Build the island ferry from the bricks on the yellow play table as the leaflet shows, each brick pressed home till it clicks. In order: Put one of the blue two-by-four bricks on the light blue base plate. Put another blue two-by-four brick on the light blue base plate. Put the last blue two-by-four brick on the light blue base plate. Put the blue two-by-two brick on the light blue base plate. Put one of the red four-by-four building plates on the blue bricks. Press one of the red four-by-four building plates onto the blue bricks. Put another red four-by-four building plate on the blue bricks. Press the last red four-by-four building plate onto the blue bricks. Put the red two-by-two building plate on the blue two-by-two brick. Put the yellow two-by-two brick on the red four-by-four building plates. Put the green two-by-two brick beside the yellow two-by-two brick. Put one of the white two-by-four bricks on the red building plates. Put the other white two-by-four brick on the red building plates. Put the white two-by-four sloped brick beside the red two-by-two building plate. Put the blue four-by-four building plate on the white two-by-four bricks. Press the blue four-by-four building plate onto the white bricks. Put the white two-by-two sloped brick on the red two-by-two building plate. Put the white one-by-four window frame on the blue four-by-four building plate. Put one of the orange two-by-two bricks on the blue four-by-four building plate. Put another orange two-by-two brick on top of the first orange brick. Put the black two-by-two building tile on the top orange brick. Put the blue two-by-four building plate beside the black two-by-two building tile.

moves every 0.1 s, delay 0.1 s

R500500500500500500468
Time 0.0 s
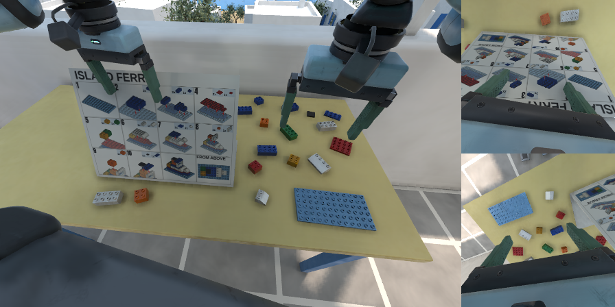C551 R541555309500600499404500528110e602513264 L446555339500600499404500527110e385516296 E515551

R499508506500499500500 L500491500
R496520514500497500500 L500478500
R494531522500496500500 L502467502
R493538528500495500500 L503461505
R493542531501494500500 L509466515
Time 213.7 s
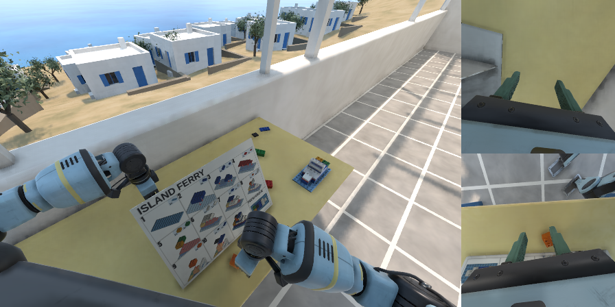C543 R512650288501600500444500417046e580606261 L428641339500600500433500575072e378577282 E510544

R482501501500490501500
hold
hold
hold
R501505504
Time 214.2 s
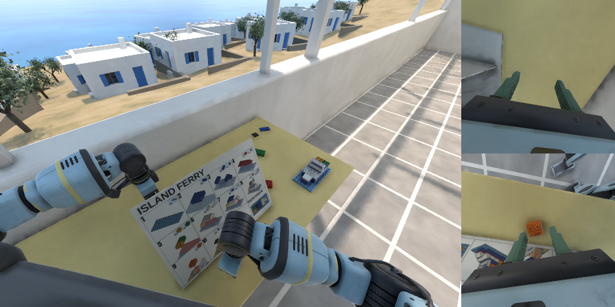C543 R505650289500600500455500411046e576606263 L428641339500600500433500575072e378577282 E510544

R501510507
R501511505
R500510502
R501512501
R500514500
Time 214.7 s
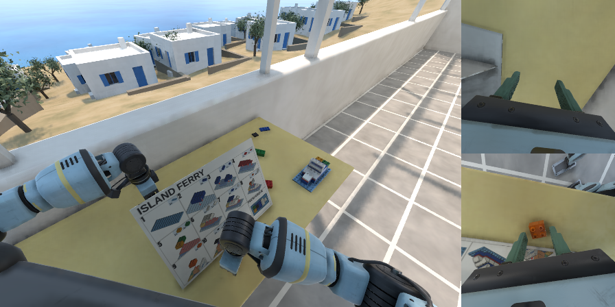C543 R506655291500600500454500411046e576606262 L428641339500600500433500575072e378577282 E510544

R500511500
R500505500
hold
hold
R500500500500500500460
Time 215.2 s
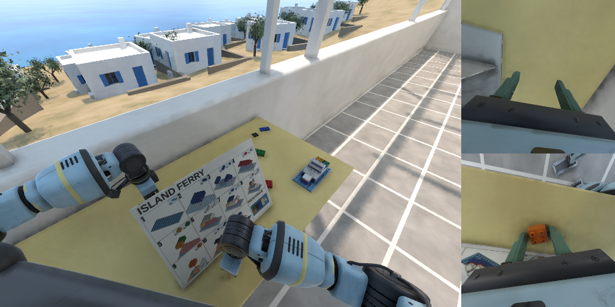C543 R506659291500600500454500411046e576607261 L428641339500600500433500575072e378577282 E510544

R500500500500500500460
R500500500500500500460
R500500500500500500469
R500496500
R500477500
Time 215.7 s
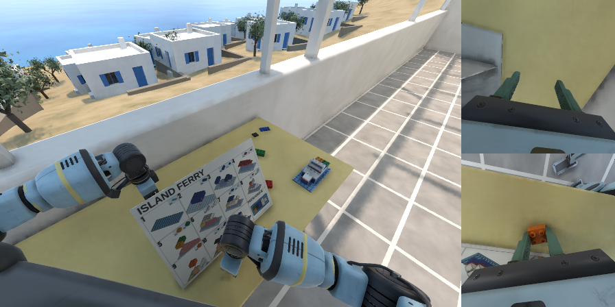C543 R506659291500600500454500411030e576607261 L428641339500600500433500575072e378577282 E510544

R500456500e502487514
R500448500e505475525
R500449499e507464532
R500451499e507456534
R500454500e506455531
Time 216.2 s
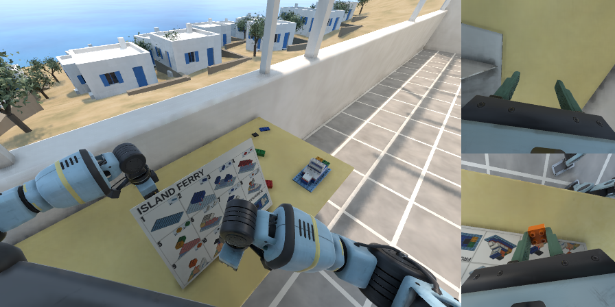C543 R506636291500600500454500411030e579592274 L428641339500600500433500575072e378577282 E510544

R500471500e503470519
R500490499
hold
hold
hold
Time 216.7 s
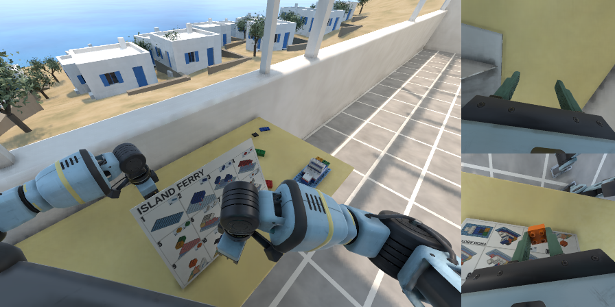C543 R506625291500600500454500411030e580585279 L428641339500600500433500575072e378577282 E510544

B503498500
B507495500
B511491500
B515487500
B520484500
B524481501
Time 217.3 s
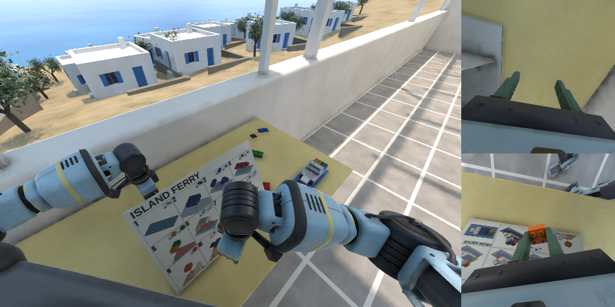C543 R506625291500600500454500411030e581585280 L428641339500600500433500575072e379577283 E510544

B528477501
B532474500
B535472500
B538470500
B541467501
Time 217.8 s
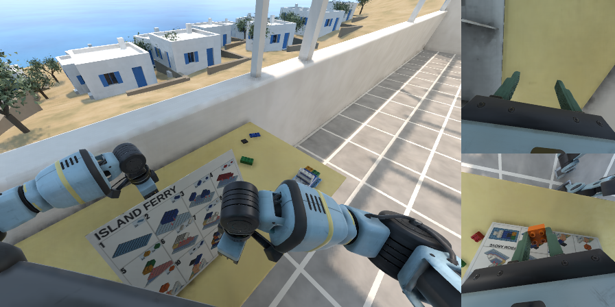C543 R506625291500600500454500411030e582585281 L428641339500600500433500575072e380577284 E510544

B543465501
B545463501
B546462500
B547462500
R500500500 B549461501
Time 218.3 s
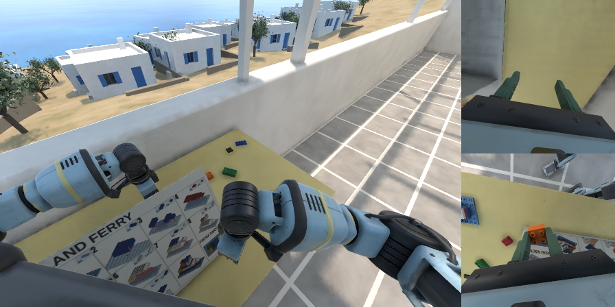C543 R506625291500600500454500411030e582585281 L428641339500600500433500575072e380577284 E510544

B549461501
B548461501
B547462500
B546463500
B545464500
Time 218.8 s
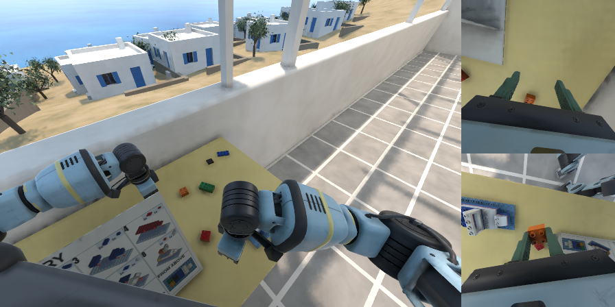C543 R506625291500600500455500411030e582585281 L428641339500600500433500575072e380577284 E510544

B543465501
B541467501
B538470501
B535472500
B531475500
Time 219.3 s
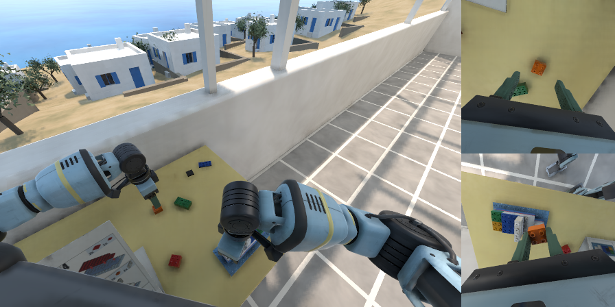C543 R506625291500600500455500411030e582585280 L428641339500600500433500575072e380577283 E510544

B527478500
B524481501
B520484501
B515488500
B510491500
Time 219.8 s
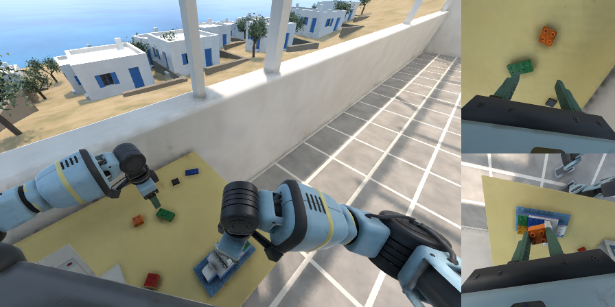C544 R506625290500600500454500411030e580585279 L428641339500600499433500575072e378577282 E510544

B506495500
hold
hold
hold
hold
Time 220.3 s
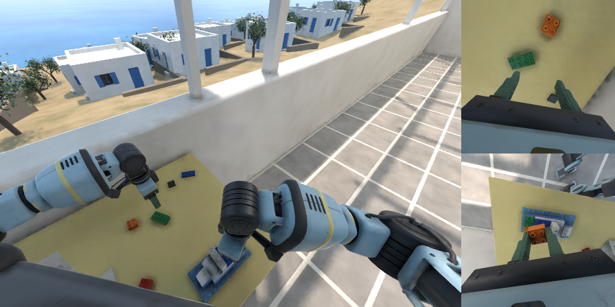C543 R506625291500600500454500411030e580585279 L428641339500600500433500575072e378577282 E510544

hold
hold
hold
R499501501500489500500e502487507 L488507483500505500474
R498503503500477500500e503480510 L475515467500510500500
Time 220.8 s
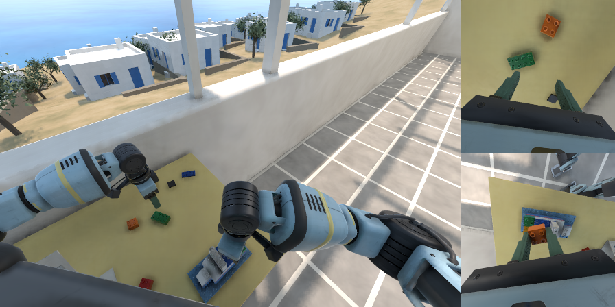C543 R506626290500600500456500410030e580583280 L428642339500600500434500575072e376577280 E510544

R498503504500469500500 L469518459500512500500
R497504504500465499500 L472516462501512500500
R498505505500463499500 L483510476500508500500
R497504505500463500500
R497504505500463500500 L500500500
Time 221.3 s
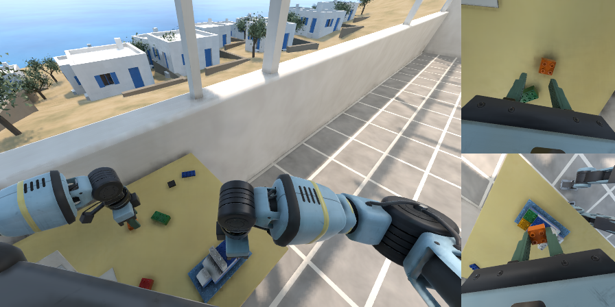C543 R505628293501600500516500401030e580576283 L415649322500600500449500586046e366570269 E510544

R497505504500464500500
R498504503500470500500
R499502503500478500500
R499501502500488500500
hold
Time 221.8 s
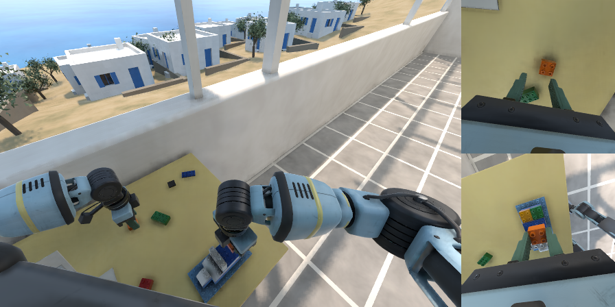C543 R503629295500600500565500424030e579573284 L415649322500600500448500586046e366570268 E510544

R500500500501499500500
hold
R500500500500500500500
R499501500
R493506500
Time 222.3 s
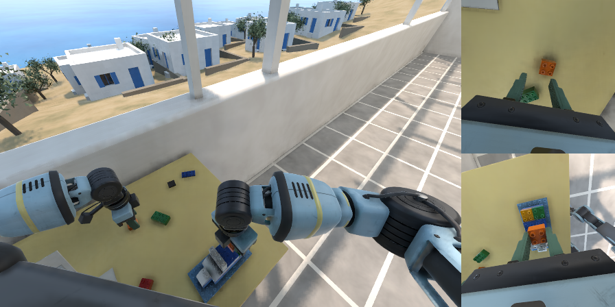C543 R503630295500600500566500425030e579573285 L415649322500600500448500586046e366570268 E510544

R489513500500501500500
R491528501e491510498
R497538502
R501529501
R501512500
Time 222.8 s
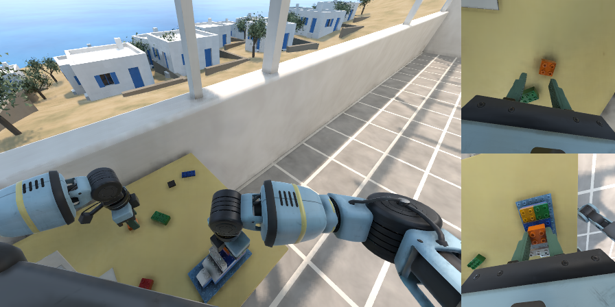C543 R500642295501600500565499424030e575579283 L415649322500600500448500586046e366570268 E510544

R500503499
R499502497
R498502497
R498502499
R500501502
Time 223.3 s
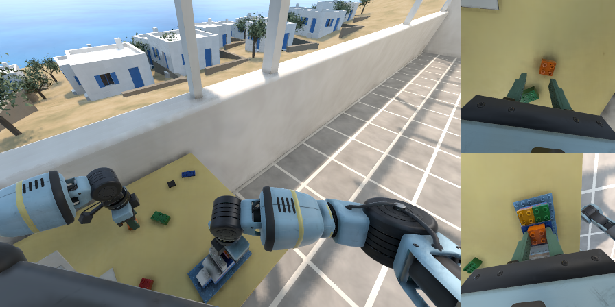C543 R500643295500600500565500424030e575579283 L415649322500600500448500586046e366570268 E510544

R501502503
R501506502
R501509500
R501510500500500500500
hold
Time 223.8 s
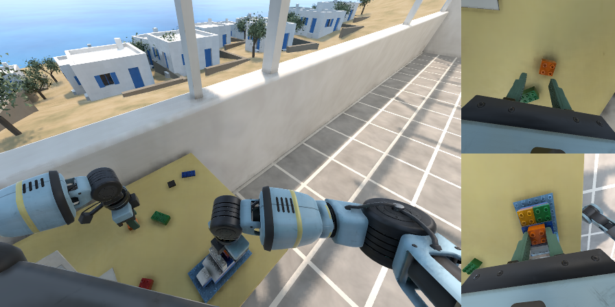C543 R500644295500600500565500424030e575580283 L415649322500600500448500586046e366570269 E510544

hold
R501504500 L488506503500499500500
R501501500 L478511505500497499500
L483512503
L495511501
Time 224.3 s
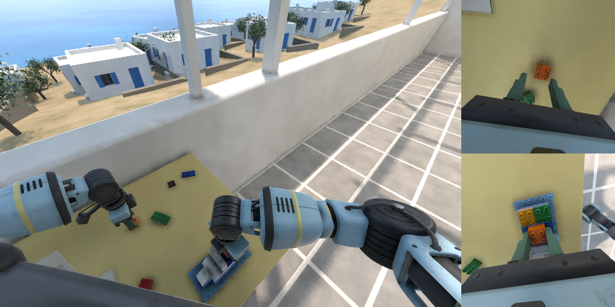C543 R500644295500600500565500424030e575580283 L409652323500600500446501584046e365569267 E510544

L500513500
L500514500
L500510500
R500501500500500500510 L500505500501500500460
R500501500500500500509 L500502500501500500460
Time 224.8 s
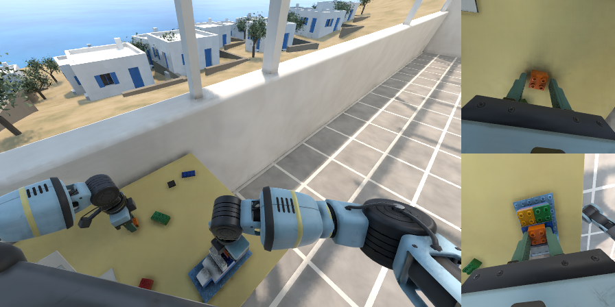C543 R500644295500600500565500424030e575580283 L409658323501600500446500584046e366572267 E510544

L500501500500500501460
R500499500 L501500500500500500469
R500497500 L500496500500500500500
R500485500 L499477500
R500472500 L502459500500502500500
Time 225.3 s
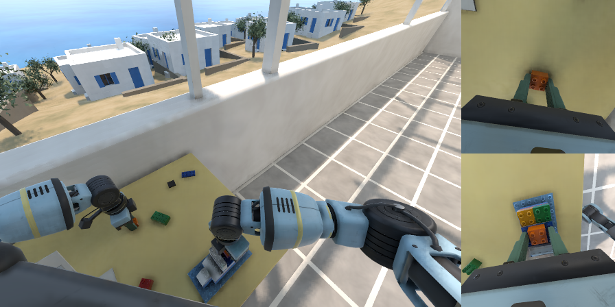C543 R500644295500600499565500424040e575579283 L409656323500600500446500584031e365570267 E510544

R500465500 L512464500500511500500
R503467499 L524482499499522500500
R515475498500501500500 L534490500499531500500
R530486498500503500500 L540489501500537500500
R543494497499504500500 L543489500501539501500e516511521
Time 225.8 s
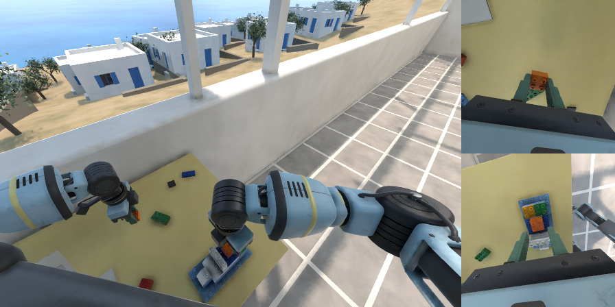C543 R504628294500600500565500424039e583572284 L420643323501600500480500598031e368571271 E510544

R550498496499504500500 L543489499501539501500
R553500495500504500500 L543489499500539500500
R554500495500504499500e549492477 L543489498500538500500
R553500495499504499500e546490474 L542489497500538500500
R554500495499504500500e546490469 L542489495500539500500
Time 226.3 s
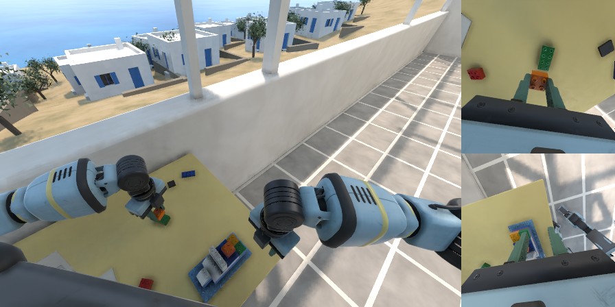C543 R531627292500600500559500419039e608569272 L443637322500600500550500586031e379577284 E510544

R553501496500504500500 L541489492500539500500
R553501496500504500500 L540490489500538500500
R553500496500504500500 L540489486500538500500
R554500495500504500500 L539489484500539500500
R553500495500504500500 L538492481500539500500
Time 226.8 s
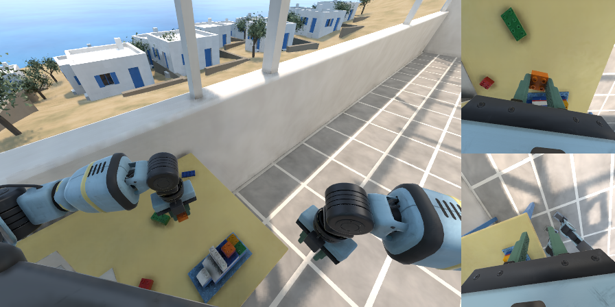C543 R560627289500600500552500415039e629564251 L465631316500600500595500531031e394580295 E510544

R553500496500504499500 L537495479500538500500
R553500496500504499500 L537498477500538500500
R554500495500504500500 L537499477500539499500
R553500495500504500500e515484462 L537499477500539499500
R552500496500505500500 L536499477501537500500
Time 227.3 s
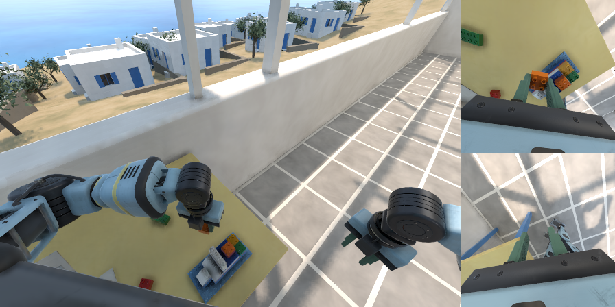C543 R589627286500600500546500411039e640556228 L485629304500600500591500459031e411581303 E510544

R543500497500504500500 L530500481501531500500
R532500497 L522500486500523500500
R517500499500501499500 L511500493499513500500
R506500500 L503500498
L500500500
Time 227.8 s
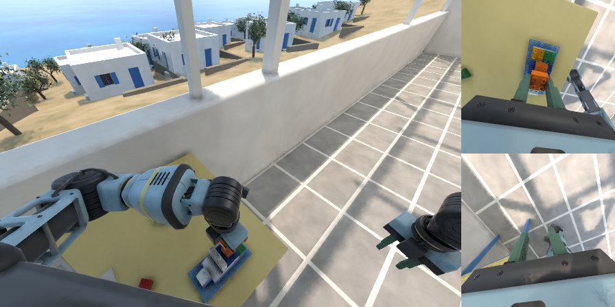C543 R606627284500600500542500409039e642553220 L497629297500600500565500424031e421581306 E510544

hold
L501501500
L503506498
L504512497500501500500
L503519498
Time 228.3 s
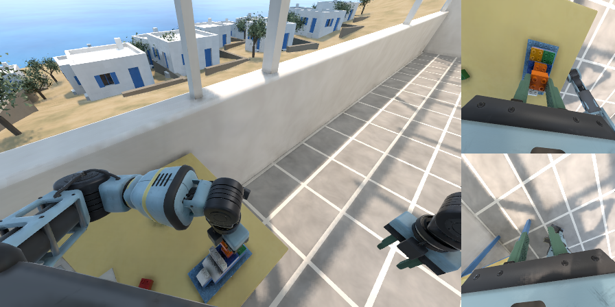C543 R606627284500600500541500409039e642553220 L498631296500600500565500424031e422582305 E510544

L502523500
L500518501
L500509500
L500503499
L500502497
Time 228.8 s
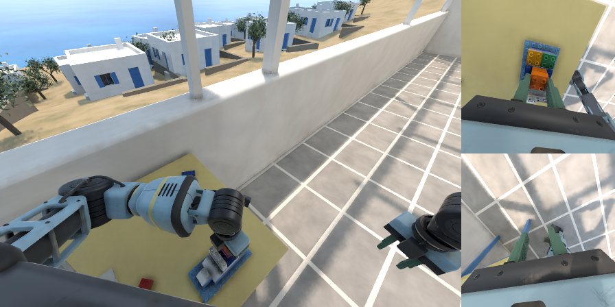C543 R606627284500600500541500409039e642553220 L498638296500600500565500424031e422585304 E510544

L498502498
hold
L499500502
L501501503
L501505502
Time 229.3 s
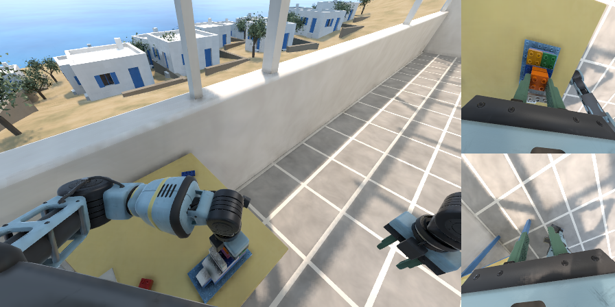C543 R606627284500600500541500409039e642553220 L498638296500600500565500424031e422585304 E510544

L500509500
L500509499
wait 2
L500504499
L500501499500500500510
L500500499500500500509
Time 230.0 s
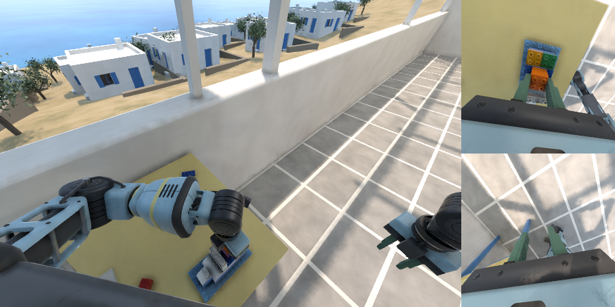C543 R606627284500600500541500409039e642553220 L498639296500600500565500424031e422586304 E510544

hold
hold
L500497500
L500480500
L497463501500499500500
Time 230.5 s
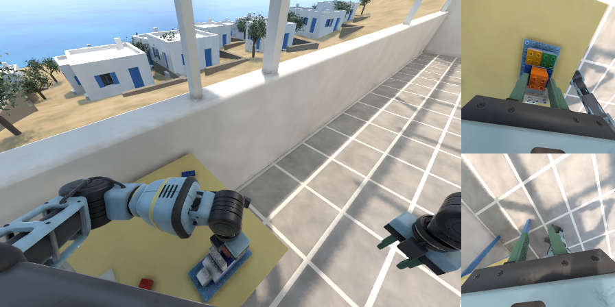C543 R606627284500600500541500409039e642553220 L498638296500600500565500424040e422584304 E510544

L485467505500494500500
L472484509499489500506
L460498513499484500500
R499500500 L454508515500482500500
L453512519500481500500
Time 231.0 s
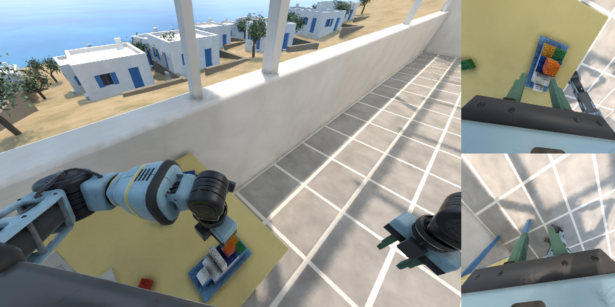C543 R606627284500600500541500409039e642553220 L485627300500600499578499437046e406579302 E510544

L454513523500480500500
L458512529500480500500
L462513534500481501500
L467513540500481501500
L472513543500481500500
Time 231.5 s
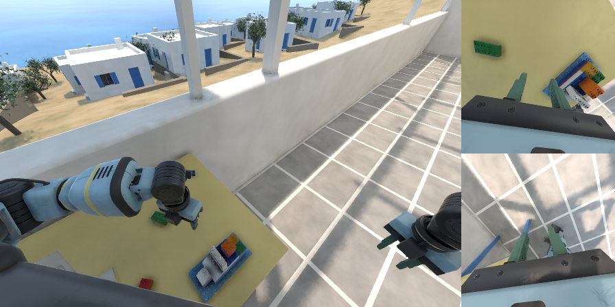C543 R606627284500600500541500409039e642553220 L462634316500600500595500469046e389576293 E510544

L475512545500481500500
L476512546500480500500
L477512546501480500500
L478512546501481500500e508498506
L478512546501481500500
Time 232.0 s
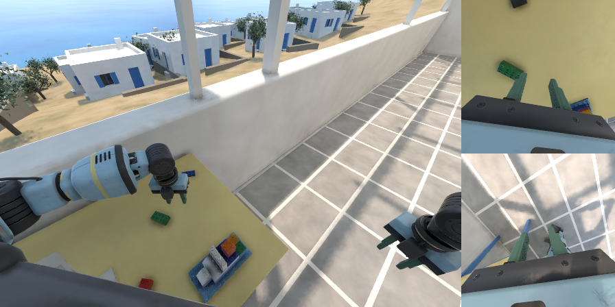C543 R606627284500600500541500409039e642553220 L449641340500600499600500506046e390576294 E510544

L478512546501481500500
L477513546500480501500
L478511545500481501500
L482510537501485500500
L487508527501489500500
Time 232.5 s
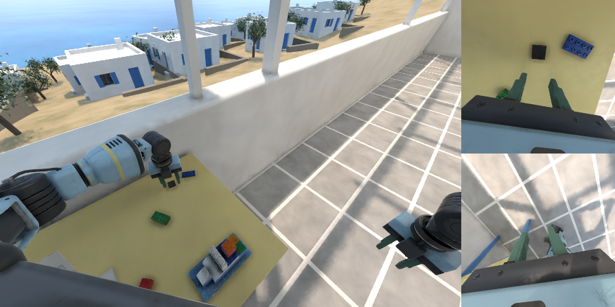C543 R606627284500600500541500409039e642554220 L437648365500600499591500540046e401577300 E510544

L493503515501494500500
hold
L501500501
L501501500500500501500
hold
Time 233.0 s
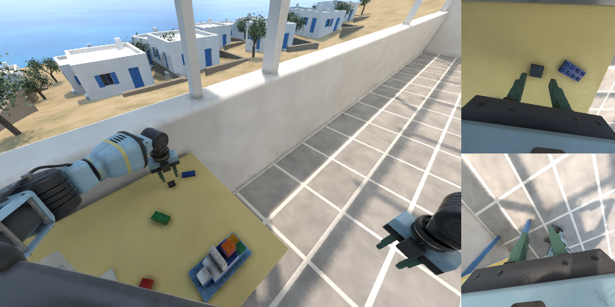C543 R606627285500600500541500409039e642554220 L434649370501600500588499547046e404578302 E510544

L500502500
L498513499500499500500
L496525498
L497525498500499500500
L499519499
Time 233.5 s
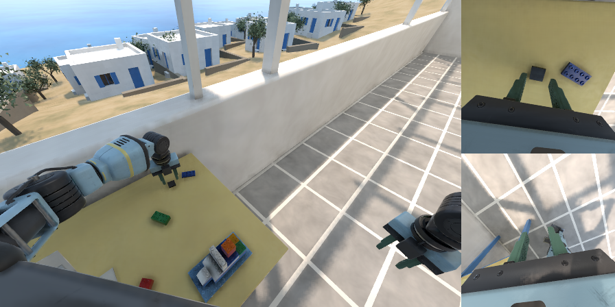C543 R606627285500600500541500409039e642554220 L433656370500600500588500548046e406581301 E510544

L500510500
L500505500
hold
hold
L500500500500500500460
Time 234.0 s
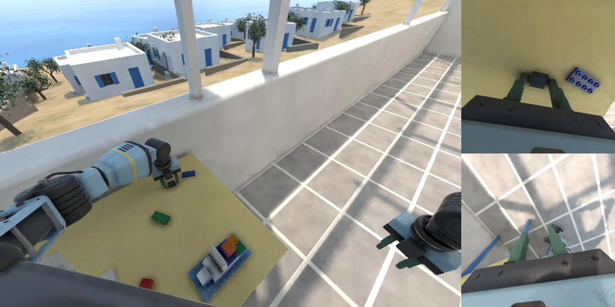C543 R606627285500600500541500409039e642554220 L434660370500600500587500549046e408582301 E510544

L500500500500500500460
L500500500500500500460
L500500500500500500469
hold
L500499500
L500495500
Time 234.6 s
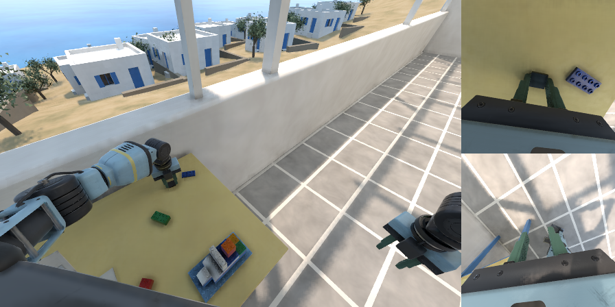C543 R606627285500600500541500409039e642554220 L434660370500600500587500549031e408582301 E510544

L500476500
L501459499500501500500
L510464492500507500500
L521481482500514500500e487492498
L530490474500518500500
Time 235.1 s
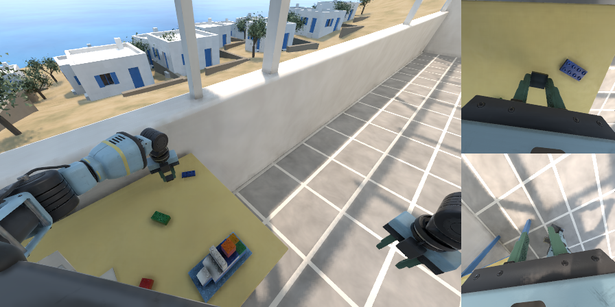C543 R606627285500600500541500409039e642554220 L437647367500600501591500542031e400577301 E510544

L535489470499519500500
L537489467499519500500
L538489467499518500500
L537489468500518500500
L537489468500518499500
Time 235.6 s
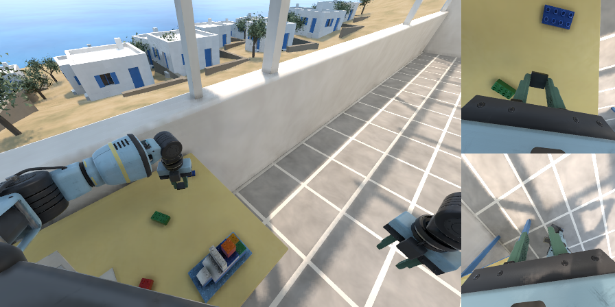C543 R606627284500600500541500409039e642553220 L455641350500600500600500509031e399577300 E510544

L536490467499518499500
L536489466499518500500
L534489465500518500500
L533489463500518500500
L531490462500518500500
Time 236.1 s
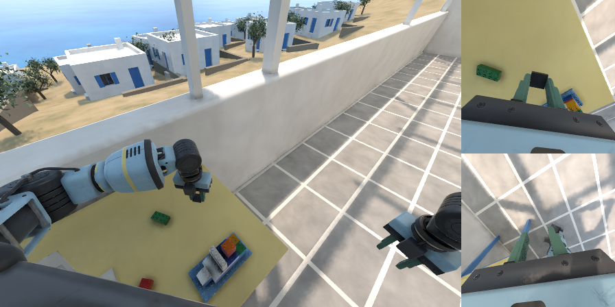C543 R606627284500600500541500409039e642553220 L474635332500600501597500475031e404578302 E510544

L530490461500518500500e516499507
L528493460499518500500
L527495459499518500500
L528498457499519500500
L527499459500518500500
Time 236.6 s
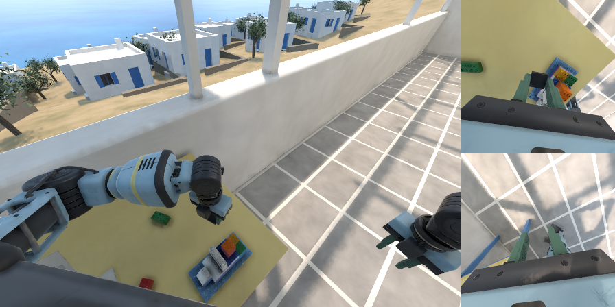C543 R606627284500600500541500409039e642554220 L490631310500600500583500444031e415580305 E510544

L522500466500518500500
L516500474500517500500
L508500486500510500500
hold
L500500500
